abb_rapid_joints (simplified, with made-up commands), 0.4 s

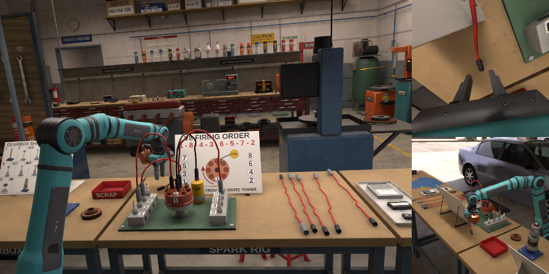R joints 4 15 91 4 74 -92, 803 -39 72, 0 7 -100, -100 6 1, 38. Base. Camera -482 -851 598, 90 38 -22, 37 -92 -7
MoveAbsJ [4.2,15.5,90.9,4.2,73.8,-91.9], v10, fine, tool0;
g_MoveTo 38.1;
Set_base [0.0,0.0,0.0];

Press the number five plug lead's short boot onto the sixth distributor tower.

MoveAbsJ [4.3,15.6,91.5,4.5,72.7,-92.1], v20, fine, tool0;
Set_base [0.0,0.2,0.0];
